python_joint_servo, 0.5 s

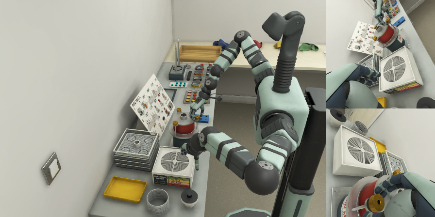R joints 144 56 10 131 15 7 -76, 407 -229 212, -1 0 -100, 76 65 -1, 36, tips 13 15 104, 20 64 105, 5 63 105, -8 34 55. L joints 134 72 54 132 48 -13 -85, 386 200 294, 0 0 -100, -50 87 0, 81, tips 13 11 103, 18 -89 104, 3 -90 105, -11 -90 102. Torso joints 817. Base. Camera 290 1048 1118, 20 -81 -55, -98 -20 -5
right.servo_j([2.516, 0.982, 0.180, 2.288, 0.260, 0.121, -1.330])
right.gripper.move(0.036)
right.move_thumb(0.013, 0.015, 0.104)
right.move_index(0.020, 0.064, 0.105)
right.move_middle(0.005, 0.063, 0.105)
right.move_ring(-0.008, 0.034, 0.055)
left.servo_j([2.333, 1.265, 0.940, 2.309, 0.844, -0.220, -1.489])
left.gripper.move(0.081)
left.move_thumb(0.013, 0.011, 0.103)
left.move_index(0.018, -0.089, 0.104)
left.move_middle(0.003, -0.090, 0.105)
left.move_ring(-0.011, -0.090, 0.102)
torso.move(0.817)
base.move(0.000, 0.000, 0.000)

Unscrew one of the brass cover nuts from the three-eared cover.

right.servo_j([2.410, 0.556, 0.321, 2.454, 0.596, 0.638, -0.059])
right.move_middle(0.004, 0.063, 0.105)
left.servo_j([2.332, 1.265, 0.940, 2.310, 0.843, -0.218, -1.491])
left.move_thumb(0.013, 0.010, 0.103)
left.move_index(0.018, -0.090, 0.104)
